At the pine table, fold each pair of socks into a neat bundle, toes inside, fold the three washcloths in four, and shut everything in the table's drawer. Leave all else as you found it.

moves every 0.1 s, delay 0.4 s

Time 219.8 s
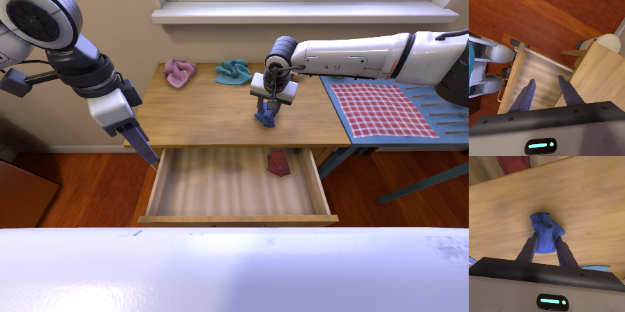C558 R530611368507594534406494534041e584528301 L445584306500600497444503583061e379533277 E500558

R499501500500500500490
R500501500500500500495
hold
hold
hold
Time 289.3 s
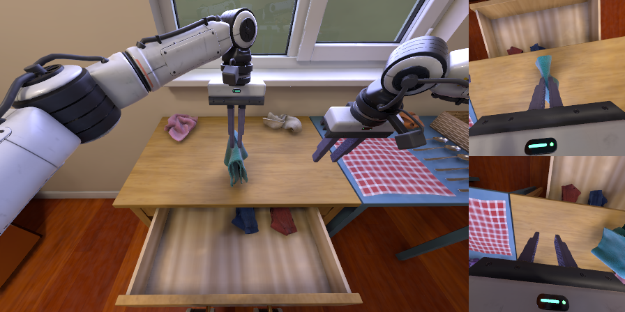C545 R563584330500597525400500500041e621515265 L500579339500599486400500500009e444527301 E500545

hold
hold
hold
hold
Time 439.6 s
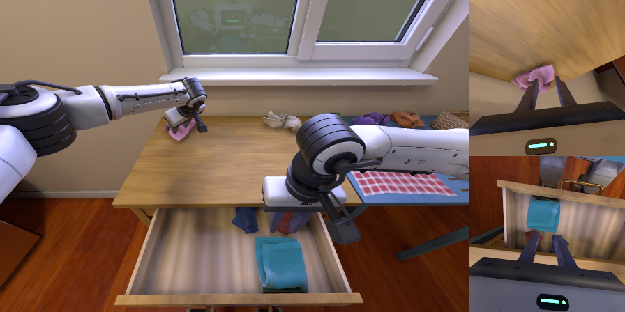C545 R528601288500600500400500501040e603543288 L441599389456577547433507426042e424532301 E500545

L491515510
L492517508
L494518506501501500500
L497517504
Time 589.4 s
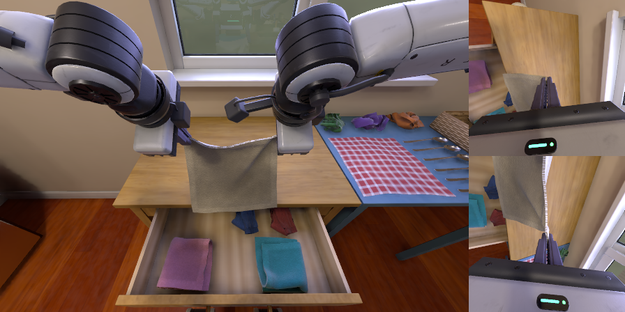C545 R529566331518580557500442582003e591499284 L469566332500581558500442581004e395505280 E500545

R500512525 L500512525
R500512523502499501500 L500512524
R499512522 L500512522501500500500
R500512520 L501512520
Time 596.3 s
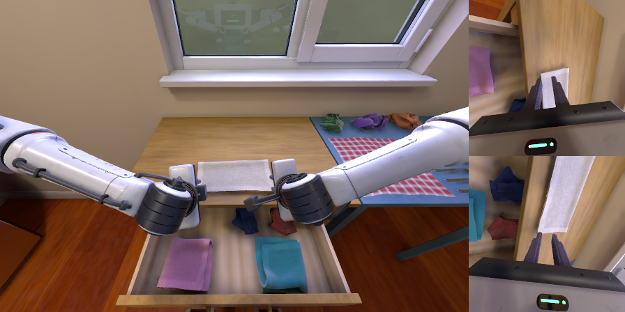C545 R531606326506576564484437576026e595524291 L470606322495577563484437576026e404531293 E500545

R499498502494484496500 L500498501494485494500
R498498502493483495500 L499499502494484494500
R498498503493483495500 L499499503494484494500
R498499503494483496503e505494493 L500498504494484494504
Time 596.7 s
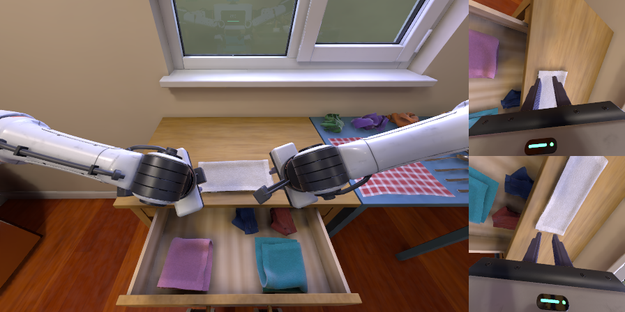C545 R531600326501583556464448578029e600516287 L470600322494584555464447577030e401529292 E500545

R499499504494483496500 L500499504493484494500e502500501
R499499505494483496500 L500499505493484494500e502499501
R498499507494483496500 L500499506494484494500
R498499507494483495504 L501500506494484494504
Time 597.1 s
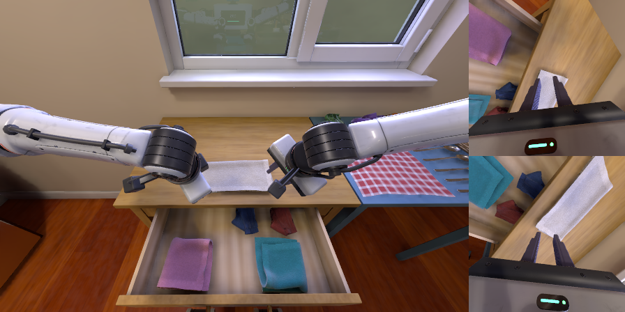C545 R530600327494588546442459570033e604514283 L470600322490589544442459570033e402530293 E500545

R498499507494483496500 L501499507494484494500
R499499508494483496500 L501499508494484494500
R499500509494484495500 L501499509494485494500
R498500509494484495503 L501500510494485494503
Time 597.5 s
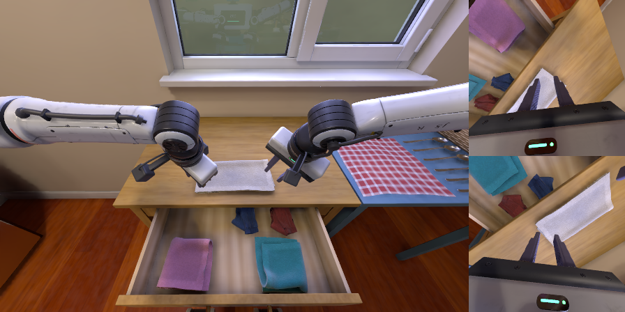C545 R529599329488593535423469556036e605512282 L470599325489594532423472556037e403530293 E500545

R498500509494485496500 L501500510495485494500
R499500509495486497500 L502499509495486495500
R499500509495486497500 L502500509495487495500
R499500510495486496503 L502500510495488495500
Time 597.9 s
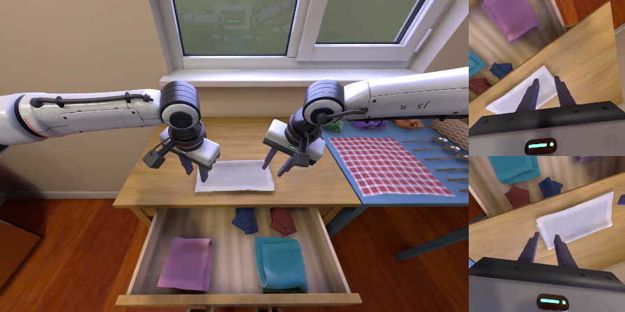C545 R529598333487596523410479537040e602513284 L470598328491598520409484538041e404532294 E500545

R498500510496487496500 L501500510496488495500
R499500509497489497500 L501500509496489496504
R499500509496490498500 L502500509496490496500e503499501
R499500509496490498500 L502500508497491496500
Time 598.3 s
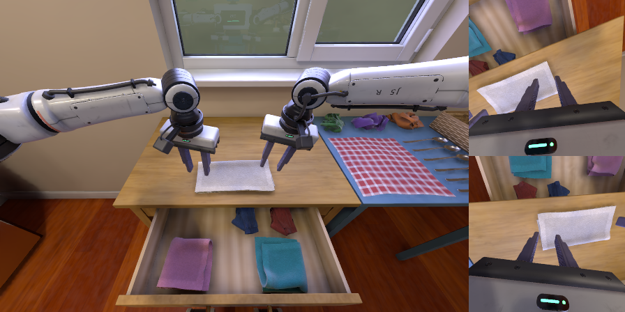C545 R528598337489599512402487518043e597515288 L471598332496599510402494518044e405534294 E500545

R499500508497491497500 L501499508497492497500
R499501505498494498503 L501500506498494498500
hold
L500500500
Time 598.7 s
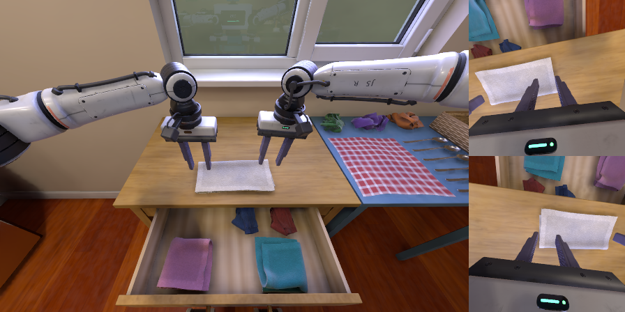C545 R527598341492600503400492500046e591518292 L472599336502600503400502501044e407535295 E500545

R500499500501500500500 L500499499500500500500
R500499500501500500503 L500500500
hold
hold
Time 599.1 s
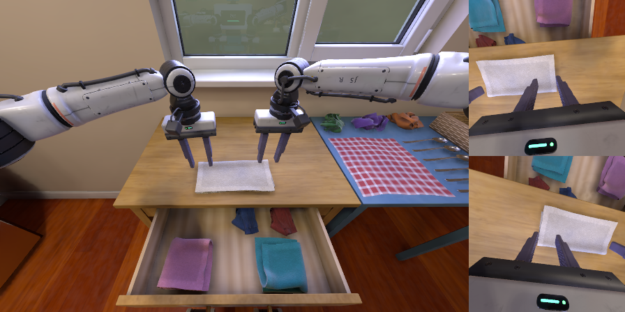C545 R527599343494600499401494491046e586519294 L472599339505600500400505492048e408535295 E500545

hold
R498506499500501500500 L501506501500501500500
R495513497500502500500 L502512501
R494518496499502500500 L502518502500502500500
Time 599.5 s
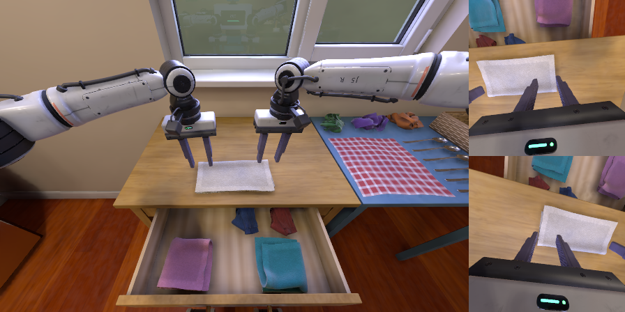C545 R527599343494600500401494491049e587519294 L472599339505600500400505492048e407535295 E500545

R494520495499503499500 L502520502500503500500
R496521497 L502521501
R498521499500502500500e498506501 L501521500501502499500
R500519500 L500519500
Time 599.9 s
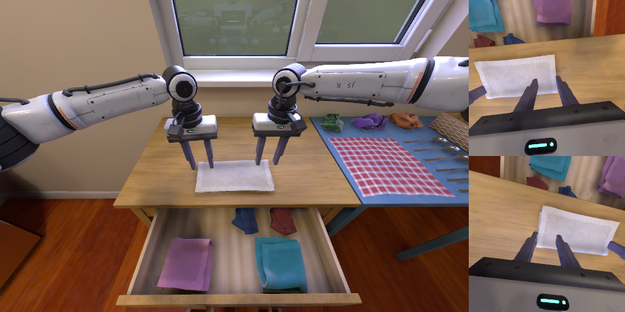C545 R526602342494600500400494493049e586520295 L473602339505600500400505493048e408537296 E500545

R499515500 L500515500500500500500
R499508500 L500508500
R500503500
R500500500501500500497
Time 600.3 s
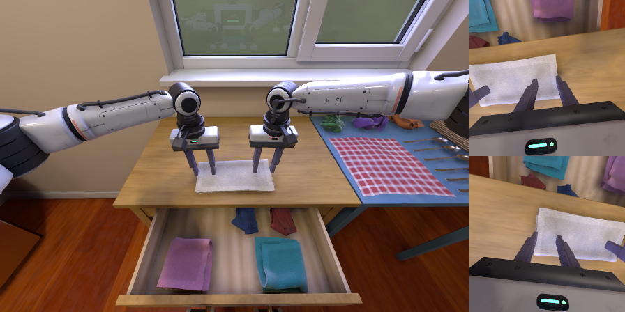C545 R525611341495600499400495497049e584523296 L473611339505600500400505497048e409541296 E500545

R500500500500500500496
R501500500500500500508
hold
hold
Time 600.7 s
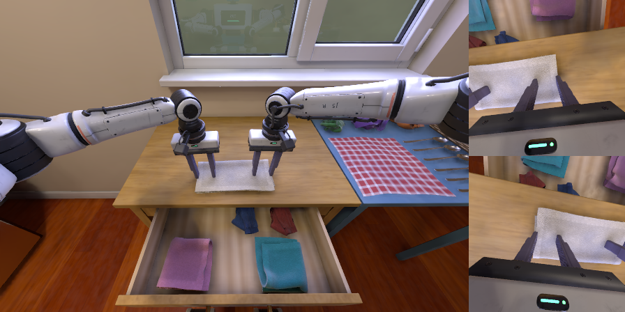C545 R524614341495600499400495497049e584525297 L473614339505600500400505496048e409543296 E500545

R500500500500500500503
hold
hold
hold
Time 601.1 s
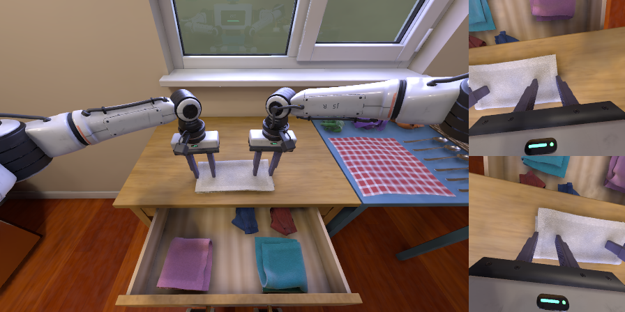C545 R524614341495600500400495497045e584525297 L473614339505600500400505496048e409543296 E500545

R500501500 L500501500
R500503500 L500503500
R500504500 L500504500
R500504500 L500504500
R500505500 L500504500
L500504500
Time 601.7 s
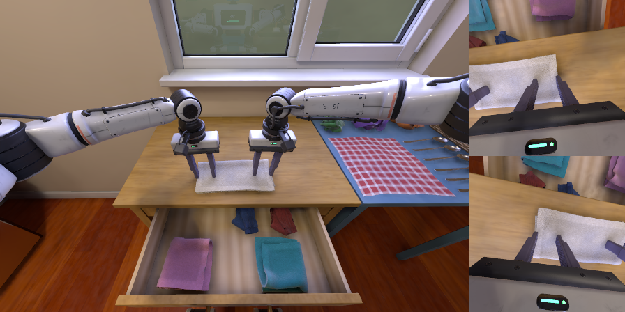C545 R524614341495600500400495497048e584525297 L473614339505600500400505496048e409543296 E500545

R499504500500500500490 L501504500500500500490
R497504500 L503504500
R496504500499499500490 L504504500499500500490
R495504500 L504504501499500500490
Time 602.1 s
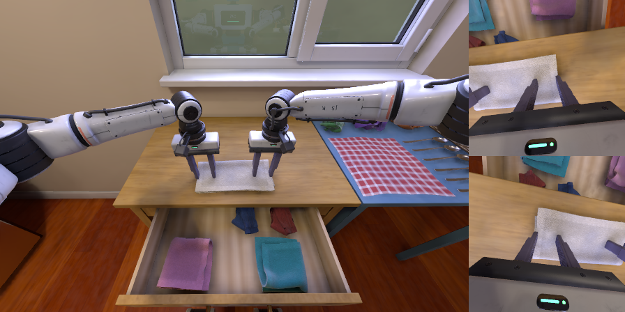C545 R524615342495600500400495497048e584525297 L473615339505600501400505496047e409544296 E500545

R494504499500500501500 L505504501500500499490
R494504499 L506504500500500499490
R495504499 L506504500
R495504500499500501490 L505505500
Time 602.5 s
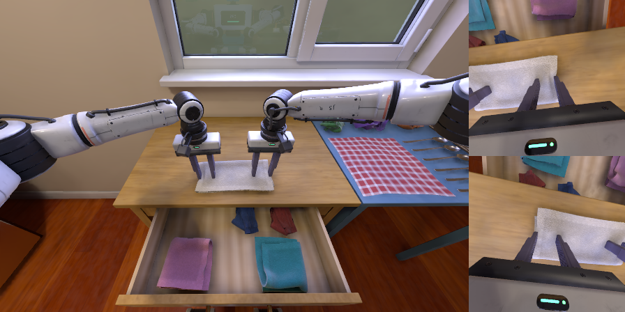C545 R523615342496600500400496496048e583525297 L474615340505600500400505496038e410544296 E500545

R494504500499500501490 L505505500
R494504499499500501490 L506504500
R496504499 L504505500500500500490
R498505499500500500490 L503505500500500500490
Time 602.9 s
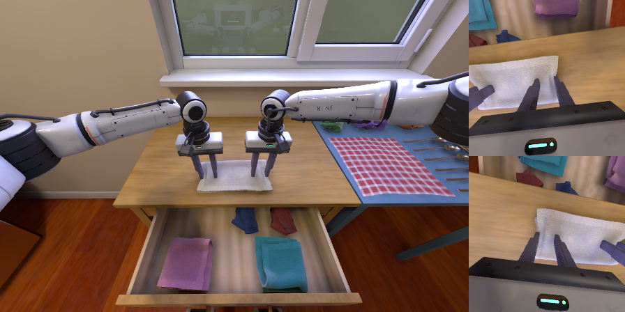C545 R522615342496600500400496496039e582526298 L476615340505600500400505496038e411544297 E500545

R499504500500500500490 L502505500500501499490
R499504500499500501490 L501505500499501499490
R499504500499500501490 L501505500499500500491
R500504499500500500492 L501505500500500500491
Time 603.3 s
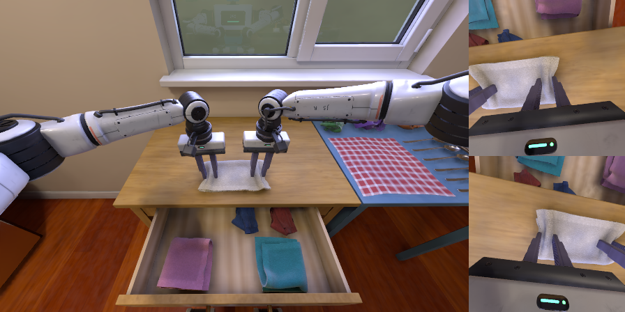C545 R520615342495600500400495496024e580526298 L477615340505600501400505496028e412544297 E500545

R501504499500500500493 L500505500500500500491
R501504500499500500494
R501505500499500500495 L501505500500500500494
R501505500500500500495 L501505500500500500494
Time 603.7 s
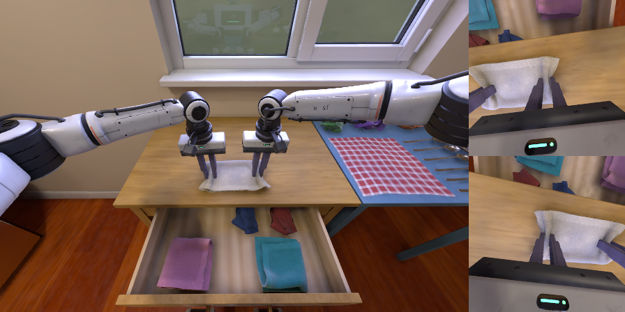C545 R519615342495600500400495496012e580526298 L478615340505600500400505496019e413544297 E500545

L501505500499500500494
hold
L501505500500500500495
L501505500500500499495
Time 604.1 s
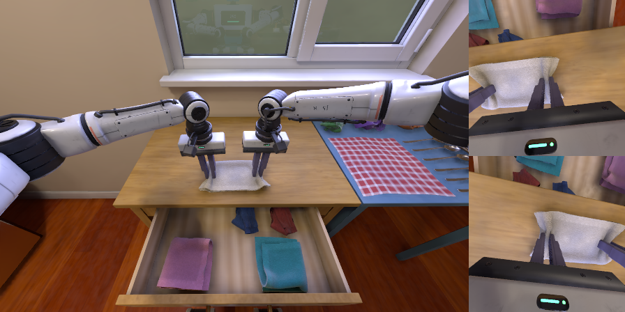C545 R519615342494600500400494496011e580526298 L478615340505600501400505496013e413544297 E500545

L501505500500500499495
hold
R501503500 L501504500
R501497500499501500500 L501498499
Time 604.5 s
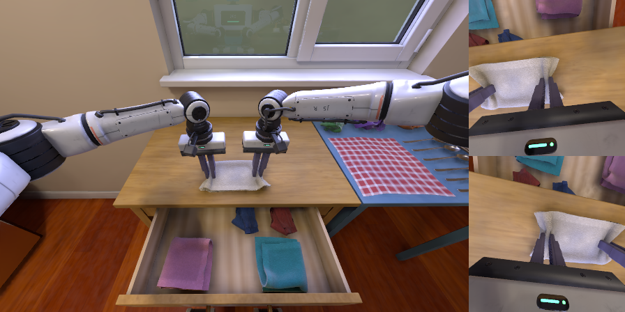C545 R519615342494600500400494496011e581526298 L478615340505600501400505496010e413544298 E500545

R500491499 L502491499499501499500
R499485499500501501500 L503484499
R498481499500500502500 L502481499500501498500
R498480499500500502500 L502481499
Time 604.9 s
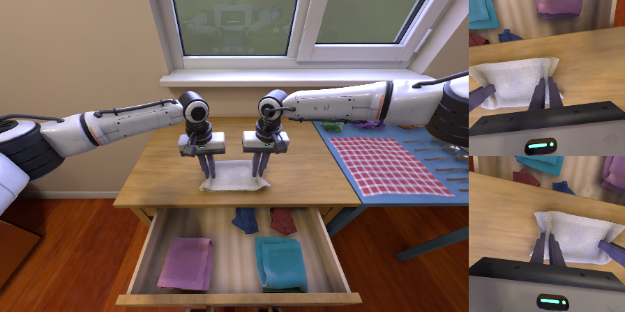C545 R520615341494600500400494496011e581526298 L478615340505600501400505496010e412544297 E500545

R498481498499501502500 L501481499500500498500
R498483498499501502500 L501483498500500498500
R498486497 L501485497500501498500
R497488492500501501500 L501487493500501498500
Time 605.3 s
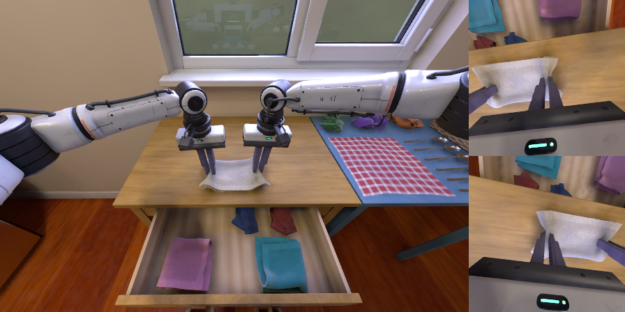C545 R519608341493600499400493497010e582523297 L479608339508600500400508497009e412542297 E500545

R496488487500501502500 L500488487500501497500
R496489481500501502500 L500488480499501497500e486495494
R496491475 L500489476499501498500e487494494
R496492471500501501500 L500492472500502498500e485496493
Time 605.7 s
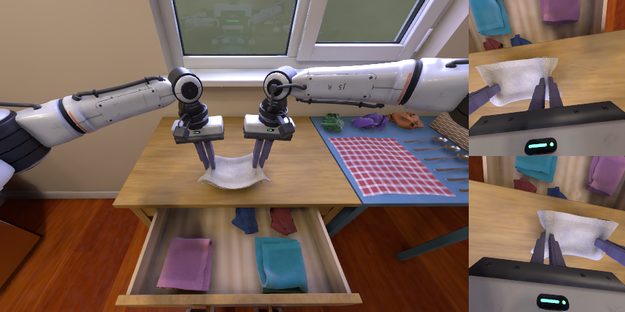C545 R518601339490600499400490498010e583520296 L479601338510599500401510498009e410539296 E500545

R496494469499502501500e511490492 L500494469500502497500
R496496469499501501500e509490493 L500495469499501497500
R496498471499501501500e508493494 L500497471499501497500
R496502471e507495495 L499501472499501497500
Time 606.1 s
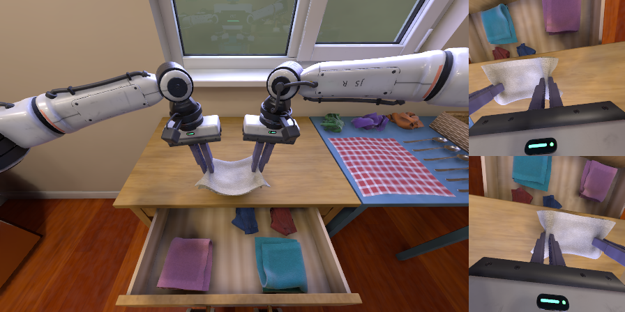C545 R516597330488599500401488499010e588517293 L479596329514599500401514499010e405538294 E500545

R496503471 L499501472499500497500
R496504470 L500501471499500497500
R496506470 L500502470499500497500
R497507471 L500503471500500497500
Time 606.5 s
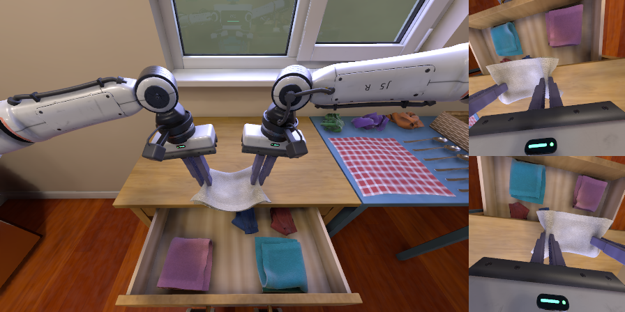C545 R514595317487599500401487501010e592513290 L479594316518598500402518501010e398537290 E500545

R496508472 L500503473500500497500
R496508475 L499504475499501497500
R497509477 L499504478499501497500
R497510480 L499504481499500497500
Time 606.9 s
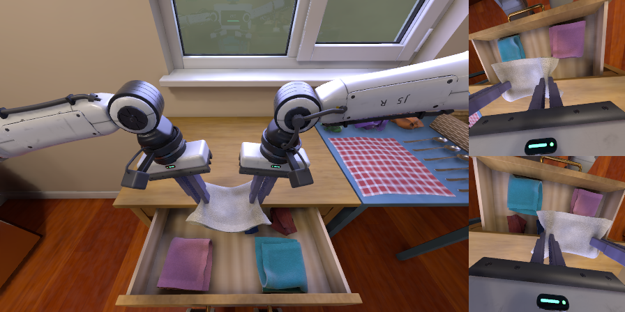C545 R513597303487599499401487501010e593511289 L479595303523597500403523500010e392538286 E500545

R497511482e494500503 L499505483500500497500
R497513485e493500503 L499506485500500497500
R497516486 L499507486499500497500
R498518487 L500509488499500497500
